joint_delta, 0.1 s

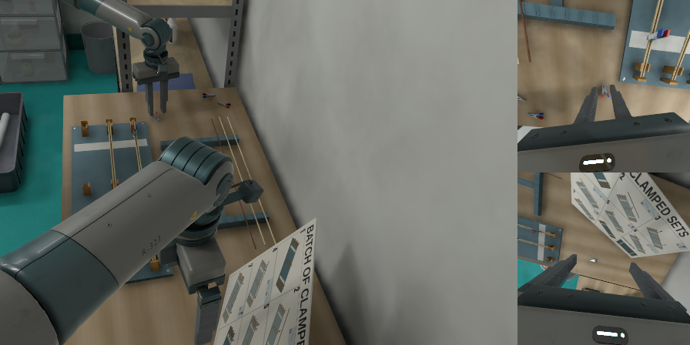R joints -6 97 -1 127 91 -80 37, 396 -493 303, 0 0 -100, 0 -100 0, 128. L joints 49 47 -73 96 -118 79 -36, 561 311 40, 0 0 -100, -99 -12 0, 30. Torso joints 863. Base. Camera 271 -829 917, 38 62 -69, 90 -41 14

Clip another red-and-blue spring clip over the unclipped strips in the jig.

R498500501500500500500500 L497499499500494497502500 B500500500
